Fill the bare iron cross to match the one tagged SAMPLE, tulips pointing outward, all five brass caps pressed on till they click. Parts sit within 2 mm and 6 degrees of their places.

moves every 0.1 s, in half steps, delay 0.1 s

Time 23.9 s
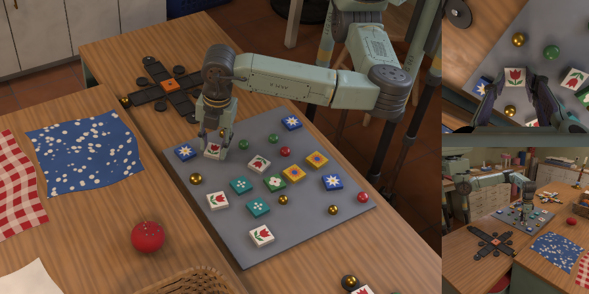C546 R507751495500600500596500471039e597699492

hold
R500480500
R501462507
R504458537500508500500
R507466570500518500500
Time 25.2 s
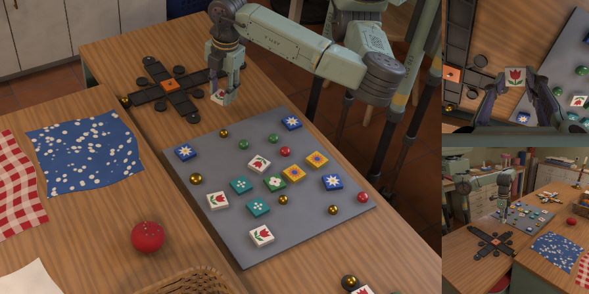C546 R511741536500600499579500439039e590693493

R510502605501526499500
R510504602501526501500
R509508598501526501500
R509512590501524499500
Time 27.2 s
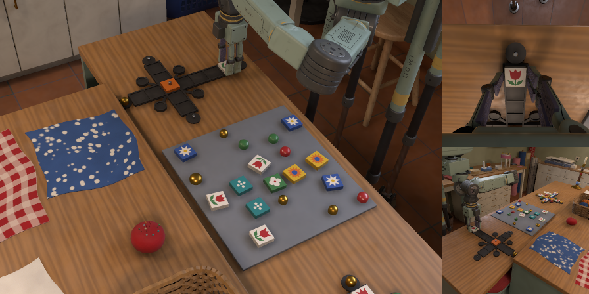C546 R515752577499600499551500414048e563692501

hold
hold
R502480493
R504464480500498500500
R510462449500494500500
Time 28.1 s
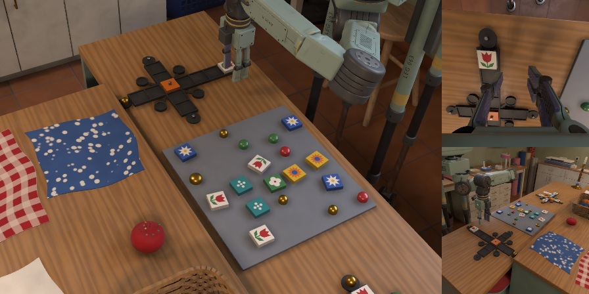C546 R519743558499600500558501419048e580693495

R521496393499486499500
R522498392500486500500
R524500391500486500500e586496505
R524500393499488499500e582476512
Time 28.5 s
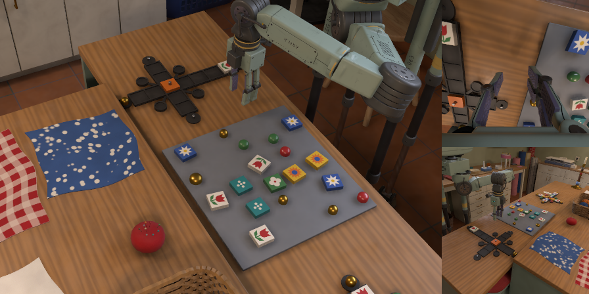C546 R524743535499600501566501425048e600698492

R522500392497486500500e569484512
R521500393497486500500
R522502392499486499500
R521504399500488500500
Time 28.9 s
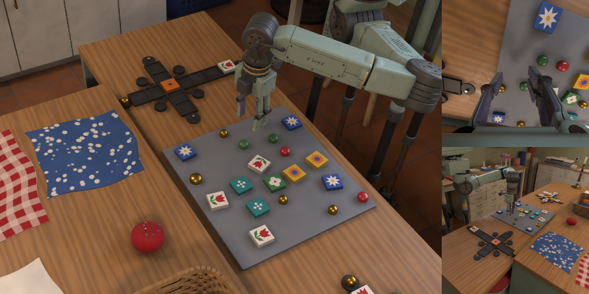C546 R529743511500600500574500432048e615696494

R521504402500488500500
R517506413499490499500
R514510433497492500500
R507514455497494500500
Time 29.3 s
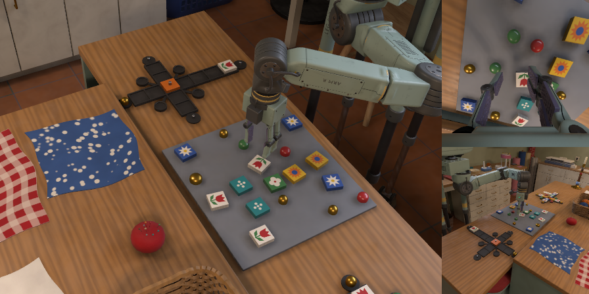C546 R533744491500600501579500438048e622699495

R504516475
R500510492
R500504497
hold
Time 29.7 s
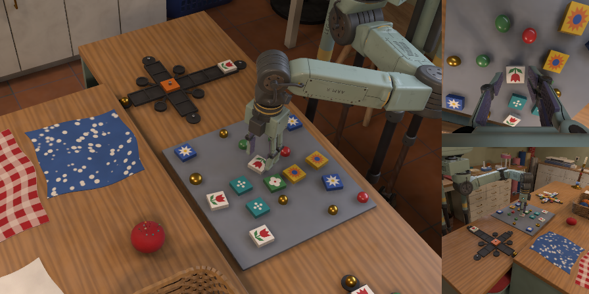C546 R534746486500600500580500440048e623701495

hold
R500512500500498500500
R499522499
R499522499
R500514500
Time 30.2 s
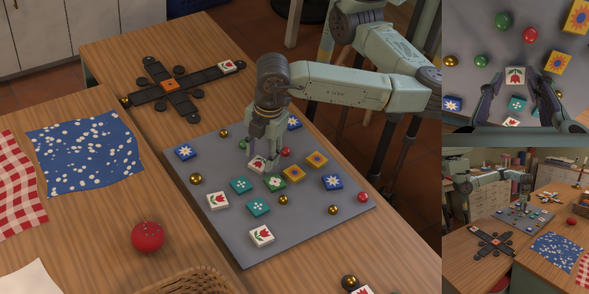C546 R534749486500600500581500441048e623702495

R500508500
R500504500
hold
R500500500500500500460
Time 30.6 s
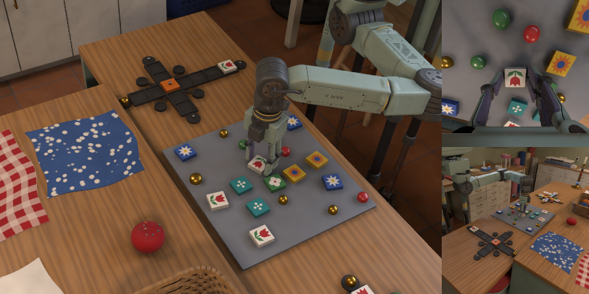C546 R534751486500600500580500441048e623703495

R500500500500500500460
R500500500500500500460
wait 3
R500500500500500500460
R500500500500500500460
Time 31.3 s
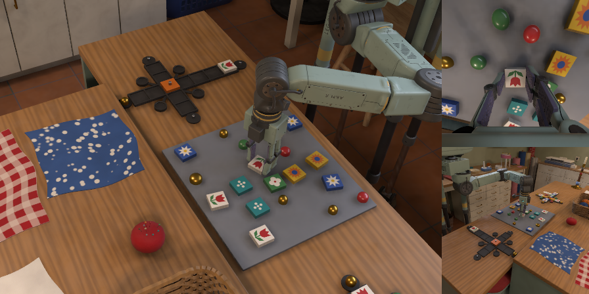C546 R534751486500600500580500441040e623703495

hold
hold
hold
hold
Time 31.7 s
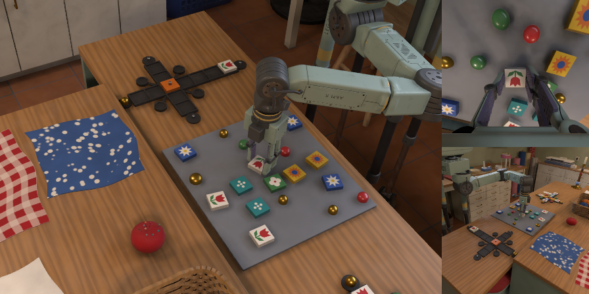C546 R534751486500600500580500441039e623703495

R500480500
R493460504
R469456523500504500500
R442466543500510500500
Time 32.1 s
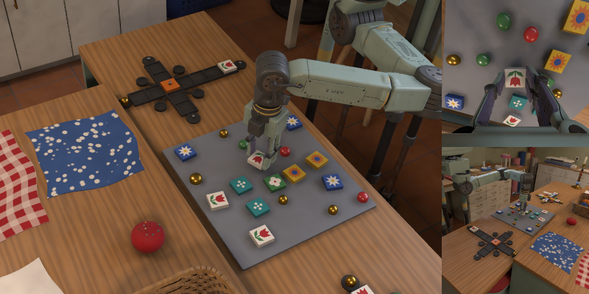C546 R532745488500600500580500440039e620700494

R424478557500512500500
R418486562500512500500
R417494563500512500500
R416498562501512501500
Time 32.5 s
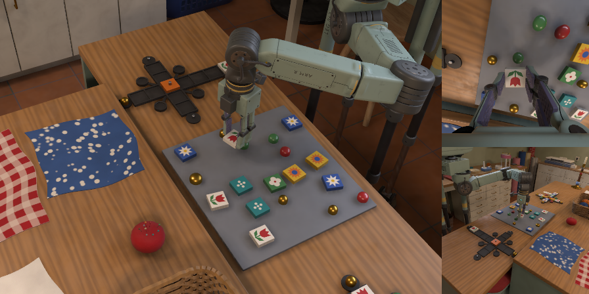C546 R517741499501600500575499434039e607697493

R414498563501512501500
R417498563499512501500
R417498563499514501500
R417500561501514501500
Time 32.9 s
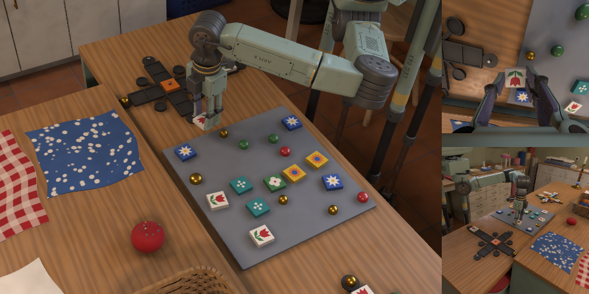C546 R498741513501600499568499427039e587695493

R417502561501512501500
R417502563500512503500
R418502562499512501500
R417504561499512501500
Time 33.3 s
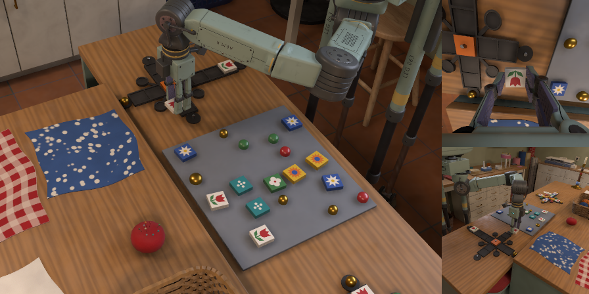C546 R480741526500600500561500421039e567694498

R419508559501512501500
R424512557501512501500
R437516547500510503500
R450520538499506501500
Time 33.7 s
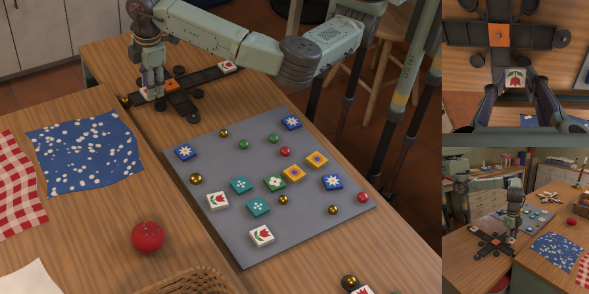C546 R463743539501600500554500416039e549695507

R469522523499504501500
R485524511
R496516501
hold
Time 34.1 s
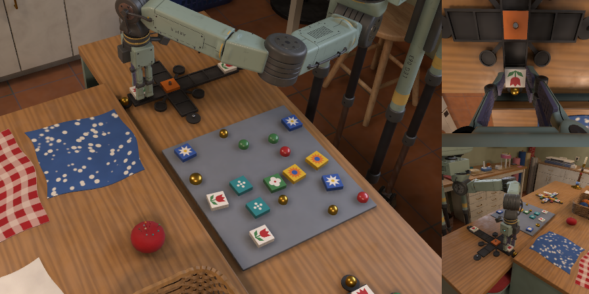C546 R458748543500600499552499414039e542697512

hold
R500506500501500501500
R500512500
R500514500
R500512500
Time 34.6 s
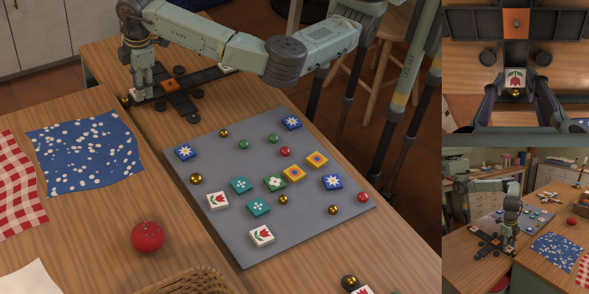C546 R457750543499600500551500414039e542698511

R500510500
R500506500500500500510
R500502500500500500509
hold
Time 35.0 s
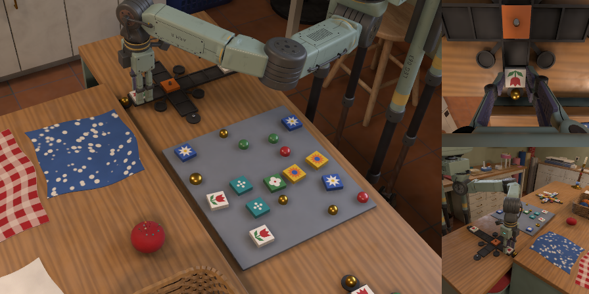C546 R457752543499600500551500414041e542699511

hold
hold
hold
R502480496500498500500
R508462488500494500500
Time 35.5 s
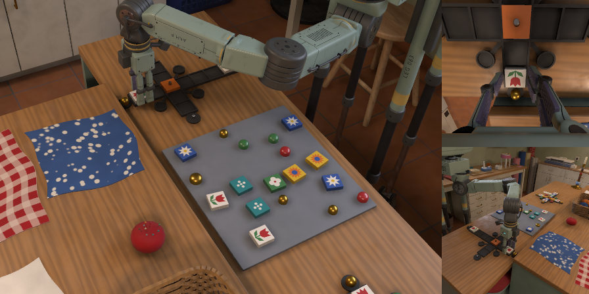C546 R457752543499600500551500414048e542699511

R524462461500484500500
R538472435500472500500
R545482422500466500500
R548488420500462500500
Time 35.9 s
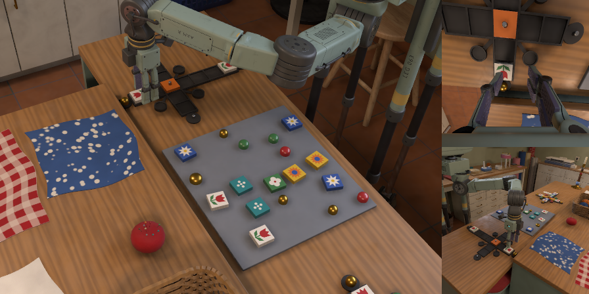C546 R462745535499600500561500421048e548696508

R548494420501462499500
R550498418501462499500
R548498420500464500500
R547498421499464499500
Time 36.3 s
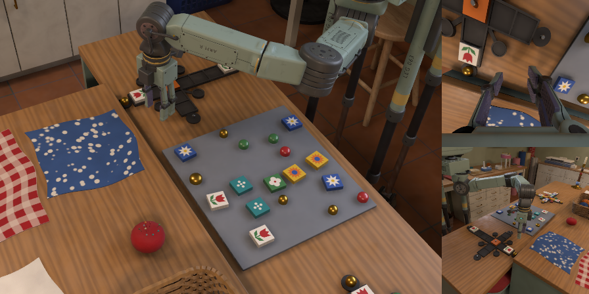C546 R473743517499600500581501442048e561695501

R547500418499464499500
R548502417500464500500
R550500418500462500500
R547498421500464500500
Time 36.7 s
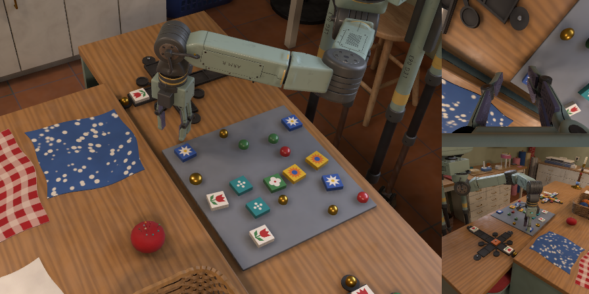C546 R483743500499600500594501465048e573694496

R547500421499464499500
R547502421499464499500
R548502420500462500500
R547502421500464500500
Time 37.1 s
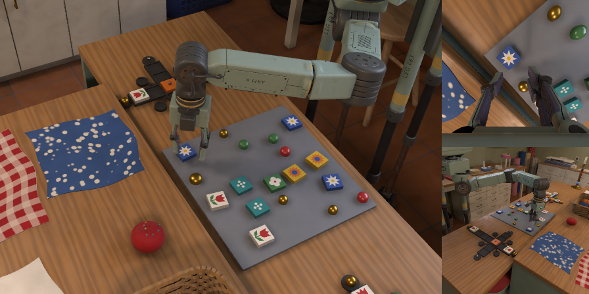C546 R494743483500600500600500492048e583694494

R548502420500464500500
R545504422499466499500
R541508432499468499500
R533510445500474500500
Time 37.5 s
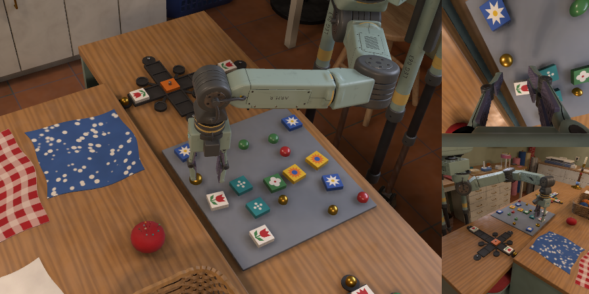C546 R504743465500600500598500520048e589694493

R523514463500482500500
R514516479500490500500
R503512492
R500504497
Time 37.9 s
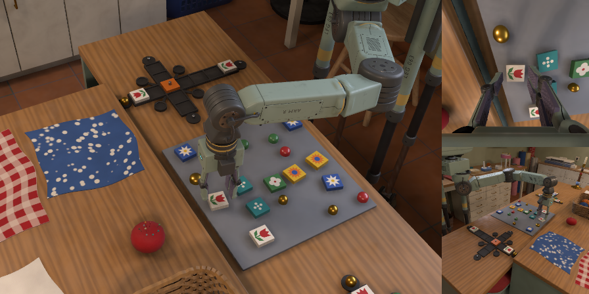C546 R510746457500600500594500534048e592696492

hold
hold
R500500500
R500502500
R500510503
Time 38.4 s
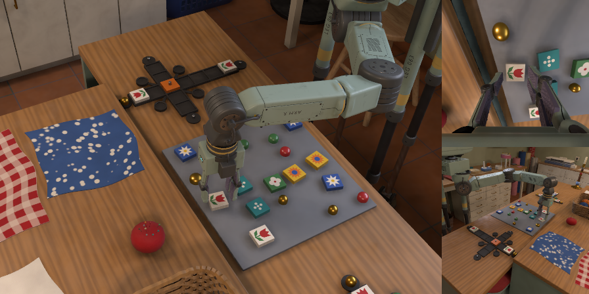C546 R509747456500600500594500534048e592696492

R500520503
R499520501
R500516500
R500508500
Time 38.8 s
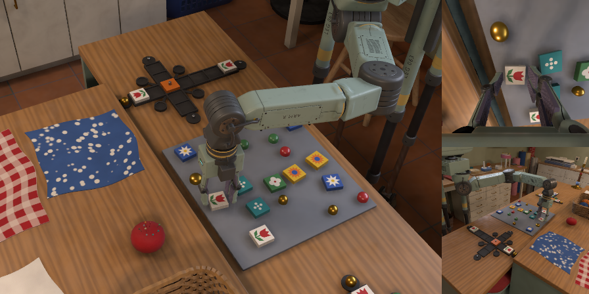C546 R509750457500600500594500534048e592698492

R500504500
hold
R500500500500500500460
R500500500500500500460
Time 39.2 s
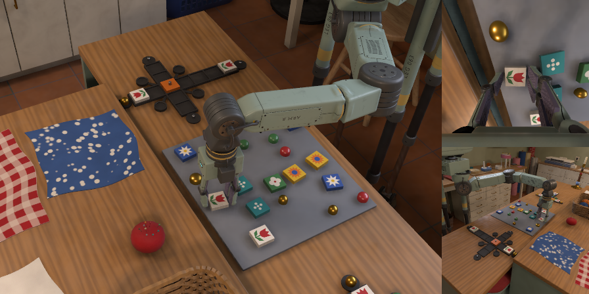C546 R509751457500600500594500534048e592698492

R500500500500500500460
R500500500500500500460
R500500500500500500490
R500500500500500500490
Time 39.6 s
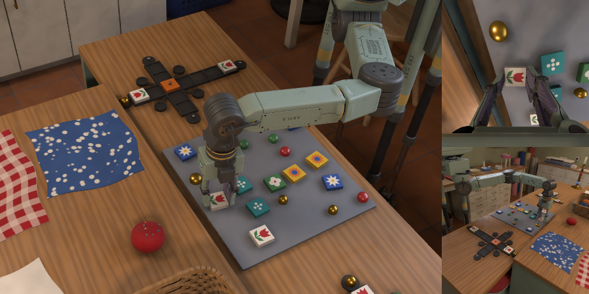C546 R509751457500600500594500534039e592698492

R500500500500500500490
hold
hold
hold
R498480504500502500500
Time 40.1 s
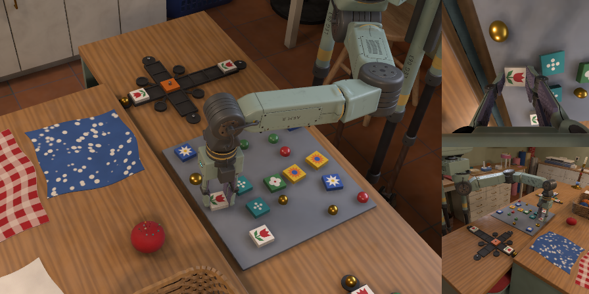C546 R509751457500600500594500534039e592698492

R497460514500508500500
R487454548499524499500
R477466581500540500500
R472478602500552500500
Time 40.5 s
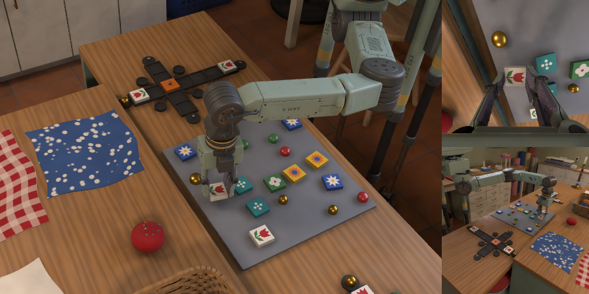C546 R508745461500600500596500526039e592695493

R472488605501554499500
R470494609501556499500
R469496611501556499500
R470498609501554499500
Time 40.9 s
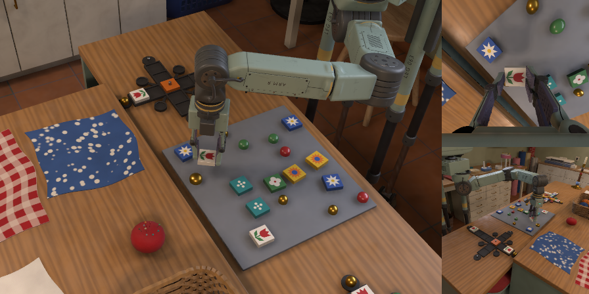C546 R502741484500600499599500487039e591693493

R472500608503554500500
R472504608503556500500
R471504606501554501500
R471506604500552500500
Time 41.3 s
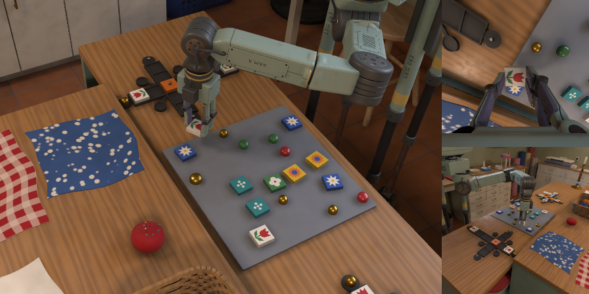C546 R495741508500600500585500447039e584693494

R472510599500550500500
R476516585501544499500
R482520569503534500500
R489524541501520501500
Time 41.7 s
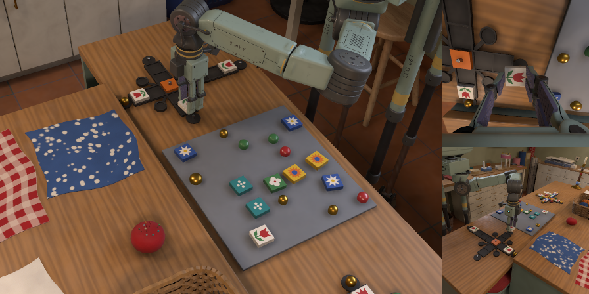C546 R489744529500600499560499420039e573695496

R495526521500510500500
R498516507500504500500
hold
hold
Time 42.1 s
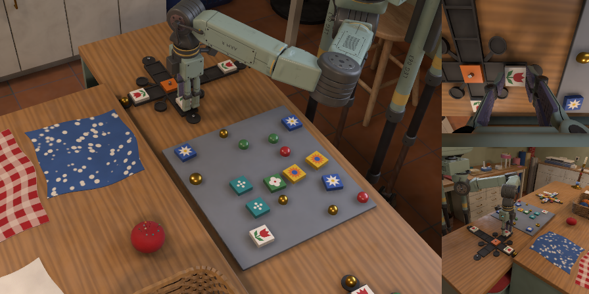C546 R488748535500600500551500414039e569697497

hold
hold
R499506499
R499512499501500499500
R499514499
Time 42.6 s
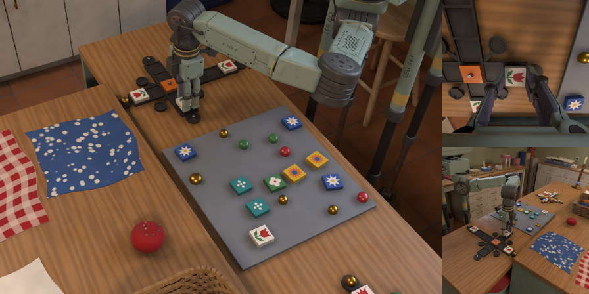C546 R488749535500600500551500414039e569697497

R500512500
R500508500
R500506500500500500510
R500502500501500501506
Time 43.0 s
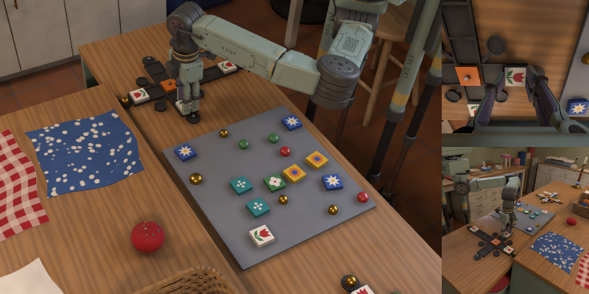C546 R488751535501600500551500414039e569699496

hold
hold
hold
hold
R503482494499496499503
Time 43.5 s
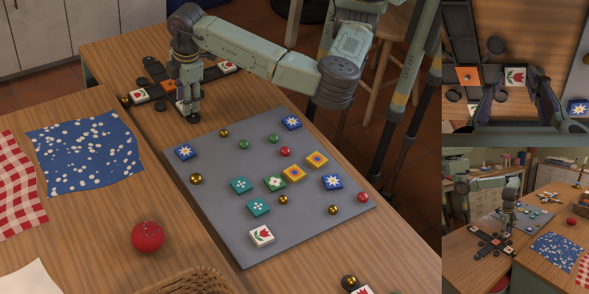C546 R488752535500600501551501414045e569699496

R508464482499492499500
R520464457500482500500
R531472430500470500500
R537482416500464500500
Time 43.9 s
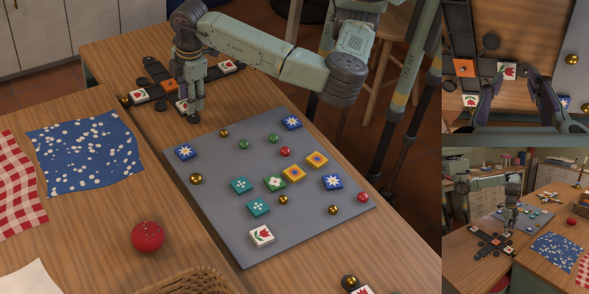C546 R491745528500600500560500420048e573696496

R539488415500462500500
R538494418500462500500
R539496415500462500500
R537498416500464500500
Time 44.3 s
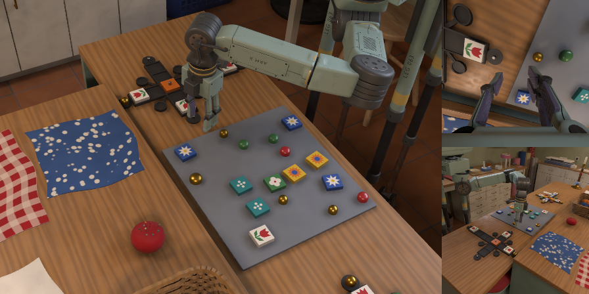C546 R499743510500600501580501440048e586695493

R539500415499464499500
R539500415499462499500
R539500415499462499500
R537500416499462501500
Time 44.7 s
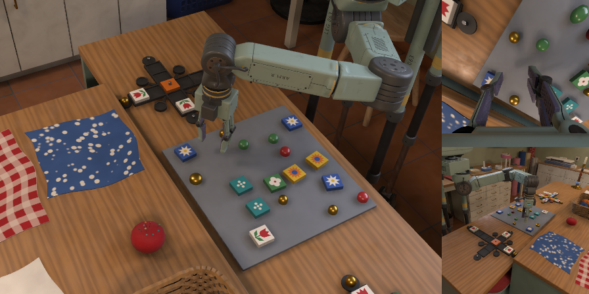C546 R507743491500600501593500464048e596695492

R537500416499464501500
R537500416499464499500
R537500416499464499500
R537500416500462500500
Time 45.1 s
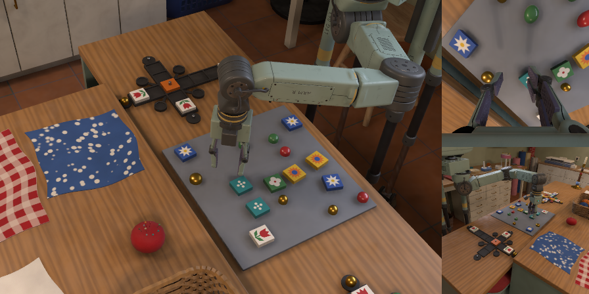C546 R516743473500600500600500491048e602695493

R537500416499462501500
R539502415497462500500
R537502416499464499500
R539504415500464500500
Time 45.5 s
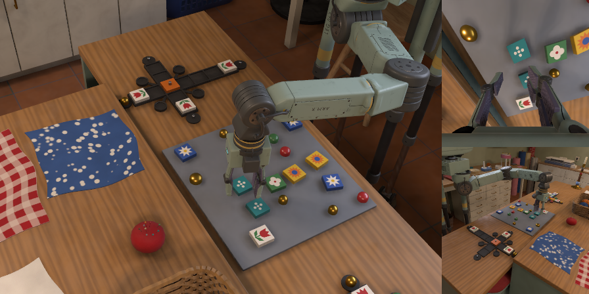C546 R524743455500600500598500520048e605695493

R536506421499466501500
R532506429497468500500
R526508440499472499500
R517514460499482499500
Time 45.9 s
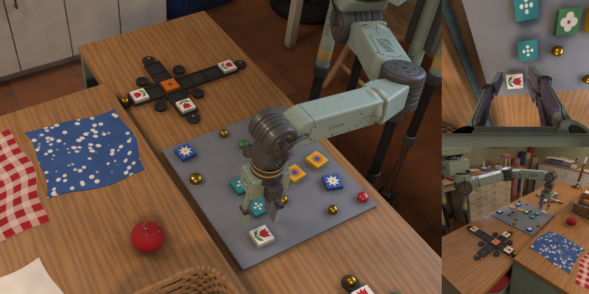C546 R532744438500600500590500544048e603696492

R509518478499490499500
R505512490
hold
R500498500499500501500
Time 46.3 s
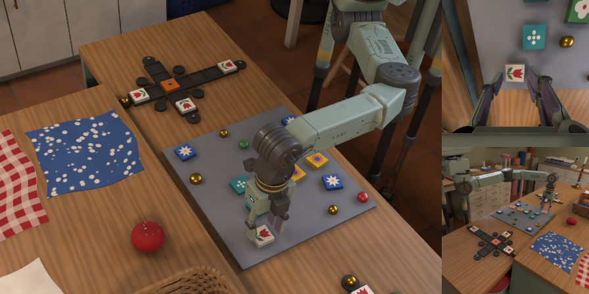C546 R534747434500600500587499550048e601698492

hold
hold
R497510500
R497520500
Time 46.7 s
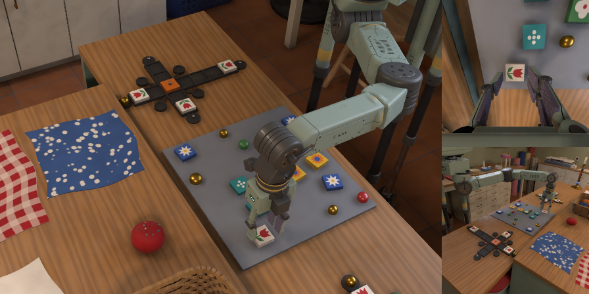C546 R534747434500600500587500550048e602698492

R499522501
R500516500
R500510500
hold
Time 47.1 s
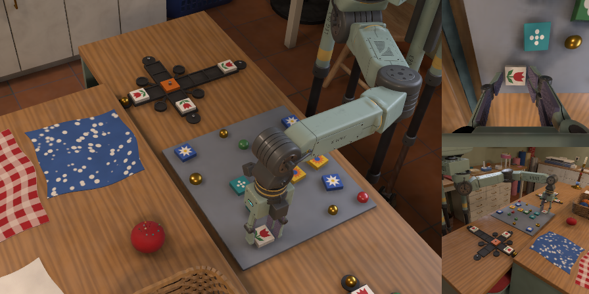C546 R533751434500600500587500550048e602700492

hold
R500500500500500500460
R500500500500500500460
R500500500500500500460
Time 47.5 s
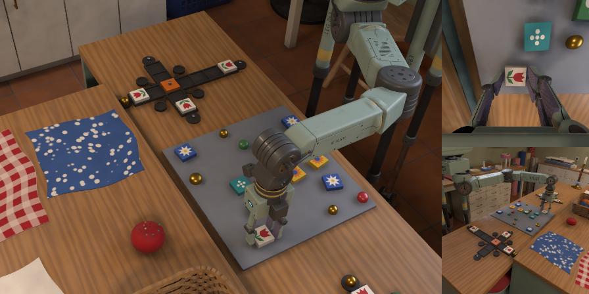C546 R533751434500600500587500550044e602700492

R500500500500500500460
hold
hold
hold
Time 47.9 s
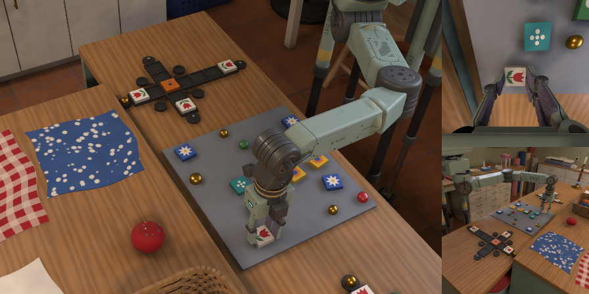C546 R533751434500600500587500550039e602700492

hold
R497480508500498500500
R491462519500494500500
R477458549500484500500
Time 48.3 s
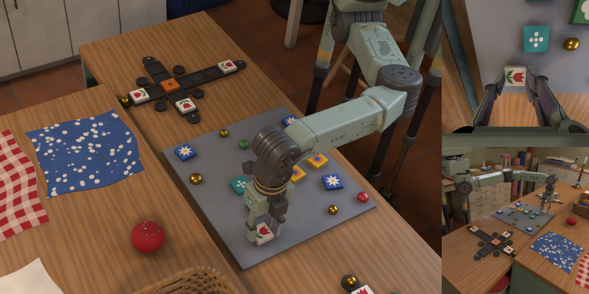C546 R533748435500600500586500551039e603699492

R462466576500476500500
R454476595501470499500
R452486599503468500500
R449494601501466501500
